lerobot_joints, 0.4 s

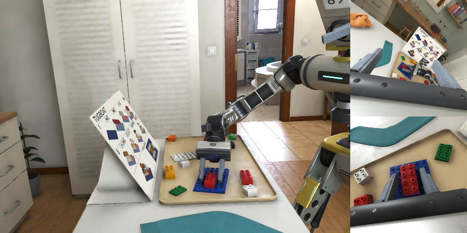R joints 41 35 -52 97 -119 46 -10, 534 -49 832, 47 65 -60, 81 -59 0, 47. L joints 31 90 22 139 -83 63 61, 360 232 1216, 84 -41 -36, -25 -87 42, 110. Torso joints 357. Base. Camera 935 713 1263, -35 -90 -26, -93 37 -5
{"right_j1.pos": 41.5, "right_j2.pos": 35.0, "right_j3.pos": -52.4, "right_j4.pos": 97.2, "right_j5.pos": -118.7, "right_j6.pos": 45.8, "right_j7.pos": -10.5, "right_grip.pos": 43, "left_j1.pos": 30.7, "left_j2.pos": 89.5, "left_j3.pos": 22.4, "left_j4.pos": 138.5, "left_j5.pos": -83.0, "left_j6.pos": 63.3, "left_j7.pos": 60.6, "left_grip.pos": 100, "t1.pos": 357.2, "forward.pos": 0.0, "left.pos": 0.0, "turn_left.pos": 0.0}

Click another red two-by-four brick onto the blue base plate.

{"right_j1.pos": 42.3, "right_j2.pos": 35.9, "right_j3.pos": -51.8, "right_j4.pos": 100.1, "right_j5.pos": -118.6, "right_j6.pos": 47.8, "right_j7.pos": -8.7, "right_grip.pos": 49, "left_j1.pos": 30.7, "left_j2.pos": 89.5, "left_j3.pos": 22.4, "left_j4.pos": 138.6, "left_j5.pos": -83.1, "left_j6.pos": 63.3, "left_j7.pos": 60.6, "left_grip.pos": 100, "t1.pos": 357.2, "forward.pos": 0.0, "left.pos": 0.0, "turn_left.pos": 0.0}
